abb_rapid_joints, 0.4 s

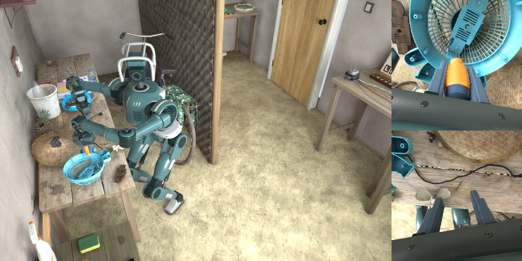R joints 96 62 -72 132 109 -105 -100, 313 -225 234, 0 0 -100, -13 -99 0, 46. L joints 97 9 -88 84 97 -93 -73, 449 -32 183, -1 -2 -100, 53 -85 1, 30. Torso joints 256. Base. Camera 1021 1305 1349, -59 -52 -62, -65 76 -1
T_ROB_R: MoveAbsJ [96.3,62.0,-71.8,131.7,108.5,-105.4,-99.6], vmax, fine, tool0;
T_ROB_R: g_MoveTo 45.7;
T_ROB_L: MoveAbsJ [97.0,8.7,-88.3,83.8,97.4,-92.6,-72.5], vmax, fine, tool0;
T_ROB_L: g_MoveTo 30.0;
Set_torso [256.3];
Set_base [0.0,0.0,0.0];

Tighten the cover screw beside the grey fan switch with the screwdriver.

T_ROB_R: MoveAbsJ [96.3,61.9,-71.8,131.4,108.6,-105.5,-99.7], vmax, fine, tool0;
T_ROB_L: MoveAbsJ [95.5,8.1,-88.0,83.2,96.1,-93.1,-116.0], vmax, fine, tool0;
T_ROB_L: g_MoveTo 0.0;
Set_torso [255.3];
Set_base [0.0,-0.2,0.0];
